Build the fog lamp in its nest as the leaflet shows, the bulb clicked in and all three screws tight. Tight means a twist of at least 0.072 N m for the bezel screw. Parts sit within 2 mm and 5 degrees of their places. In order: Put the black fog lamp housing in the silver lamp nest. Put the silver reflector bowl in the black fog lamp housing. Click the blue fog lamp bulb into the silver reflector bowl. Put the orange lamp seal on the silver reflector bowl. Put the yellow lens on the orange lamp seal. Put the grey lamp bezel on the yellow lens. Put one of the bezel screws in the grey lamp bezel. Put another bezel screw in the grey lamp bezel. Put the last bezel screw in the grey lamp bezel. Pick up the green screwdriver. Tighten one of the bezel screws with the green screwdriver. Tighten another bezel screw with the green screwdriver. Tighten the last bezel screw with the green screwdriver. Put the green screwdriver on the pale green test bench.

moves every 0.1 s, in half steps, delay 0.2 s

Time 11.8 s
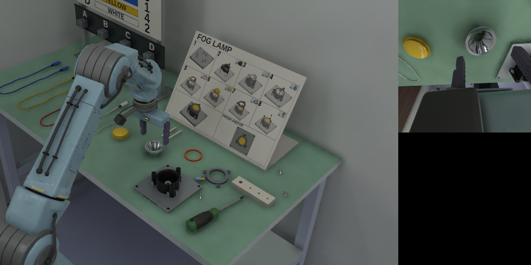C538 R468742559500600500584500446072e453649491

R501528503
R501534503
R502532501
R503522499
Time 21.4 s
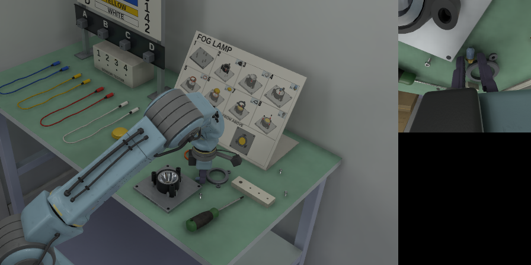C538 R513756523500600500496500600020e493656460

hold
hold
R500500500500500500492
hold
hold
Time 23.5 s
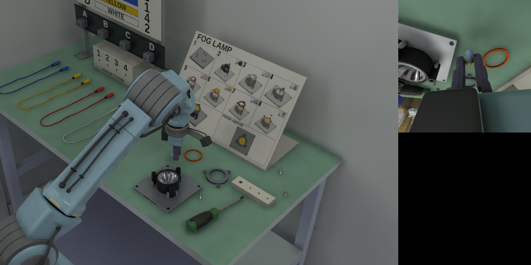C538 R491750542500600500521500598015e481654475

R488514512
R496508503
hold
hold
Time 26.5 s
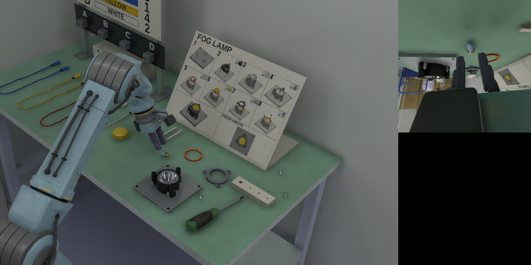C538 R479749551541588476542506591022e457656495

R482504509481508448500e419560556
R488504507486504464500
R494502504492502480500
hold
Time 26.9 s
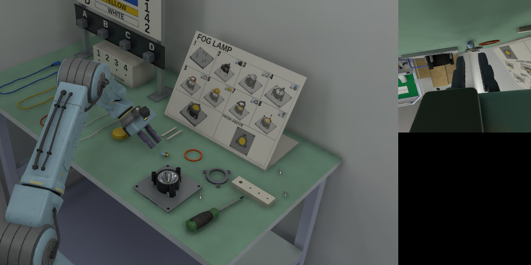C538 R475749553569559459551501586022e436667510

hold
R502502501
R506506496500496500500
R512510493500492500500
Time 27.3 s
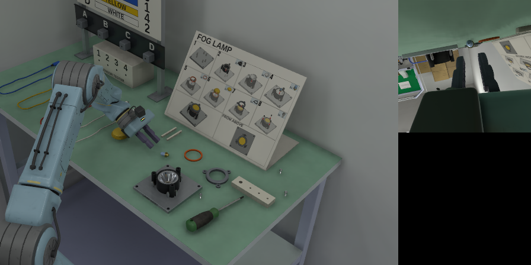C538 R475749553572555457551500586022e432671512

R521514488500490500500
R529518487500488500500
R528516489
R521512493
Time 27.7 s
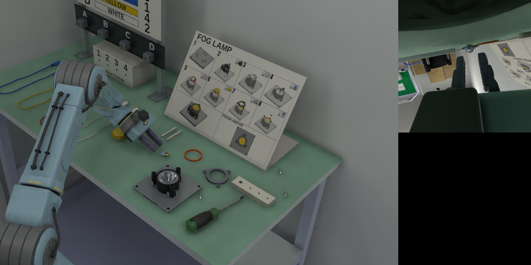C538 R478752552575554462546500589022e434670512

R512508497
R505506498
R502504501
R500504500
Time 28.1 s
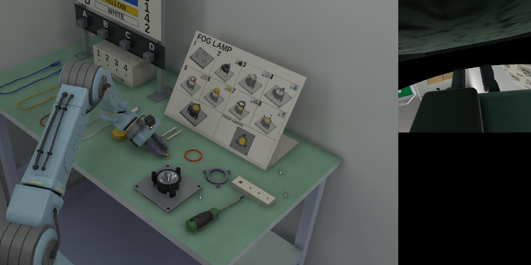C538 R482754550575554463544500590022e437670511

R500502500
hold
hold
R500500500500500500484
hold
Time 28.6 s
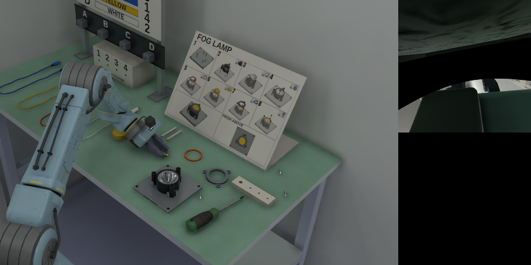C538 R482755550575554463544500590022e437671512

hold
hold
hold
hold
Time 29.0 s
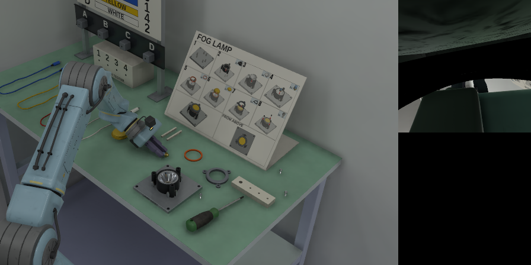C538 R482755550575554463544500590011e437671512

R500496500
R500490500502500501500
R499484502508502502500
R496482503520504501500
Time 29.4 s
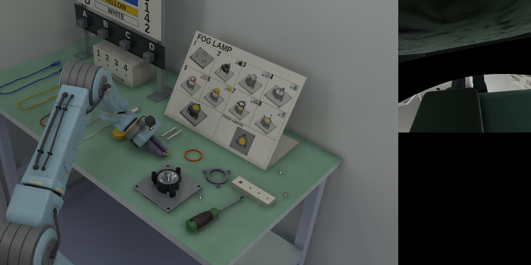C538 R482754550575555463544500590010e437670511

R496484505537510502500
R495488506554516504500
R494494508565520507500
R491498509571524510500
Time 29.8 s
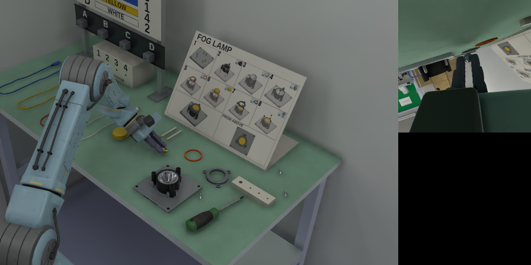C538 R482751551573562471549482585010e439665508

R491500509569526514500
R491500509567526517500e535462459
R494500508563526517500
R495500506559528520500
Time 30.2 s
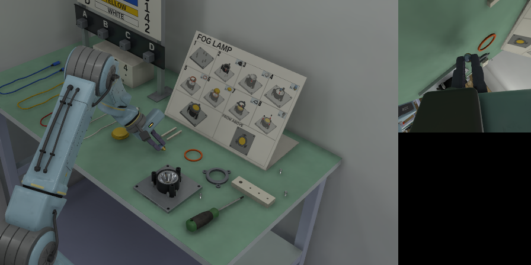C538 R480751553564577496565449556010e444654500

R494498504556528523500
R496498503550526525500
R496500505548524525500e528484469
R496500505545524526500e545492466
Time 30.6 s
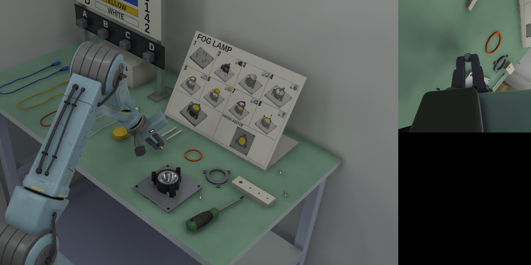C538 R479750555553582520581444516010e450648492

R496500503545526531500e572500457
R499500502546526534500e596514449
R499500502548526534500e604526446
R498498504547524536500
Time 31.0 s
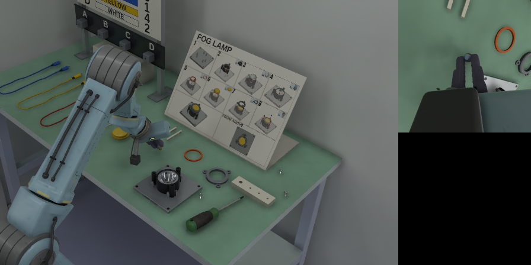C538 R478750555541582539591463483010e460646484

R498500504540520533500e588540452
R499500502526514524500
R502500501514508513500
R500500500
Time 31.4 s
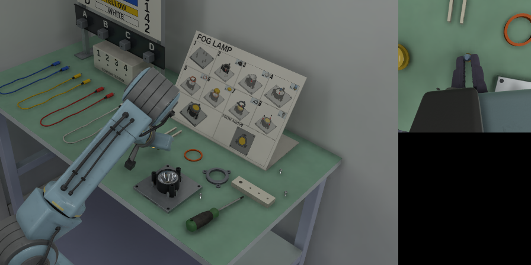C538 R478750556530576558592494461010e481653473

hold
R500500500500500500500
hold
R500502500
R500506500
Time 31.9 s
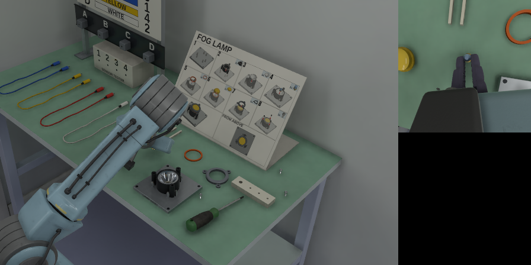C538 R478750556528574561591500459010e485655470

R500510500
R500512500
R500512500
R500510500
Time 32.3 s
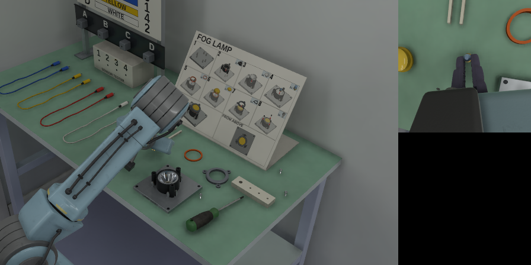C538 R478751556528574561591500459010e486656471

R500506500
R500504500
hold
R500502500
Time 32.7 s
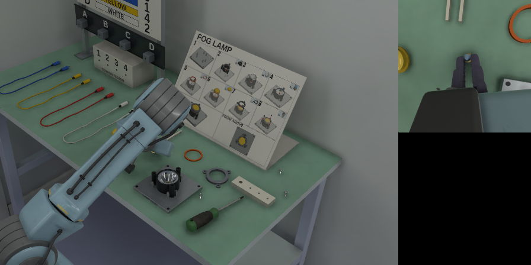C538 R478753556528574561591500459010e487658472

hold
hold
R500502500500500500514
R500502500500500500511
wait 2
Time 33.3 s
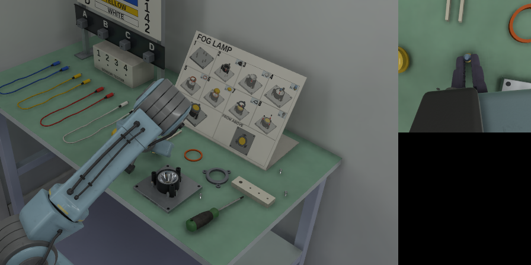C538 R478753556528574561591500459010e487658472

hold
R497500501
R497496501
R497490501
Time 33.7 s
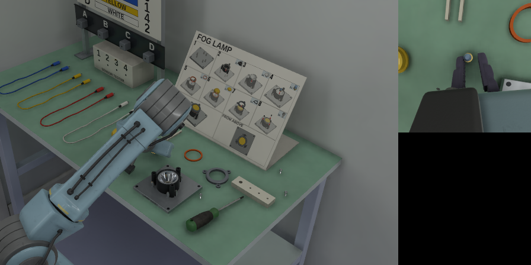C538 R478754556528574561591500459021e487658472

R500482500497500501500
R500474500494502504500
R500472500488504507500
R502478501483504512500e479474498
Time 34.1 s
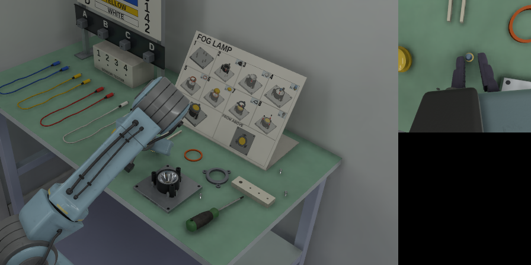C538 R477751556528575560591499459021e485656471

R501484503480506513500e492490498
R504490502478506514500e502502501
R501494503472508515500e513516504
R502498501468510520500
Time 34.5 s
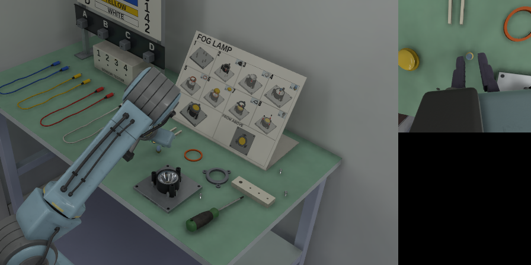C538 R478746556524583550589501455021e481651471

R499502502465510521500
R499500502461510521500
R499502502458510522500
R497502501464510518500
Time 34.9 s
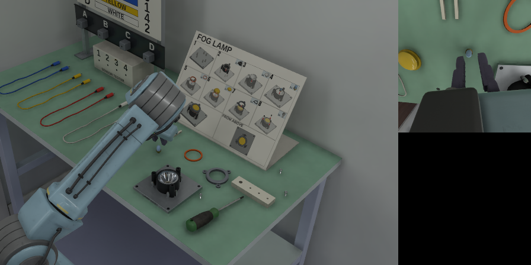C538 R478746557514595528586503449021e484656473

R497502501476506513500
R500500500488502507500
R503500499495502502500
R500500500
